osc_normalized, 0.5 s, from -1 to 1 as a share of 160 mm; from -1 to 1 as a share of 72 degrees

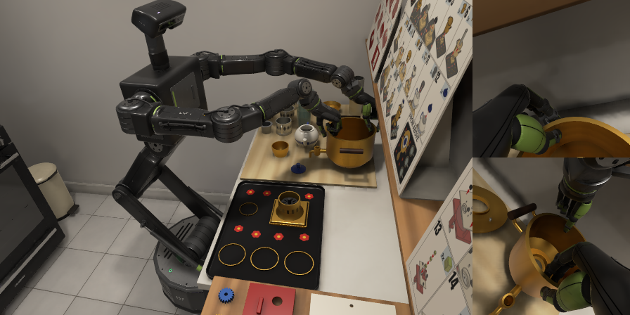R 595 140 151, -1 0 -100, 91 43 0, 7, tips 15 36 125, 24 59 125, 6 59 125, -10 40 66, -21 39 60. L 747 214 151, 14 -31 -94, -91 -42 1, 4, tips 15 -37 125, 24 -55 126, 6 -57 125, -10 -40 66, -21 -39 59. Base. Camera 806 -960 827, -40 72 -56, 91 41 -12

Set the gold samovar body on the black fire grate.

[0.000, 0.000, 0.000, 0.000, 0.000, 0.000, 1.00, 0.013, 0.129, -0.054, -0.010, -0.064, -0.021, 0.000, -0.057, -0.028, 0.000, -0.002, -0.013, -0.003, 0.003, -0.015, 0.000, 0.000, 0.000, 0.000, 0.000, 0.000, 1.00, 0.024, -0.196, -0.097, -0.027, 0.106, -0.048, -0.006, 0.090, -0.048, 0.000, -0.001, -0.019, -0.001, -0.006, -0.013, 0.000, 0.000, 0.000]
